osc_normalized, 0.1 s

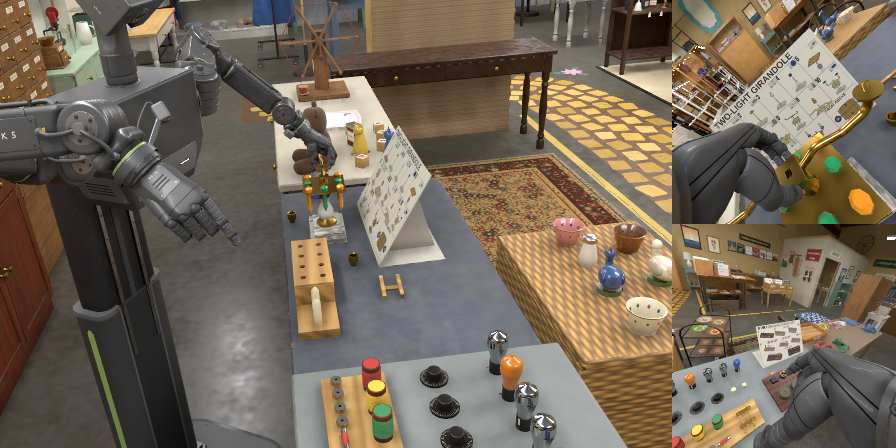R 501 -358 567, 21 44 -87, 90 -44 0, 53, tips 12 -5 104, 12 84 105, 5 37 62, -8 34 55, -18 33 50. L 160 628 225, 1 -1 -100, -87 -50 0, 30, tips 12 -17 105, 20 -60 105, 5 -60 105, -8 -36 46, -19 -35 42. Base. Camera 986 -981 961, -39 80 -46, 91 41 -7

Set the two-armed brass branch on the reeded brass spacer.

[0.000, 0.000, 0.000, 0.000, 0.000, 0.000, -0.31, 0.000, 0.000, 0.000, 0.000, 0.000, 0.000, 0.000, 0.000, 0.000, 0.000, 0.000, 0.000, 0.000, 0.000, 0.000, 0.001, 0.001, -0.017, 0.002, -0.005, 0.007, 0.62, 0.000, 0.000, 0.000, 0.000, 0.000, 0.000, 0.000, 0.000, 0.000, 0.000, 0.000, 0.000, 0.000, 0.000, 0.000, 0.000, 0.000, 0.000]
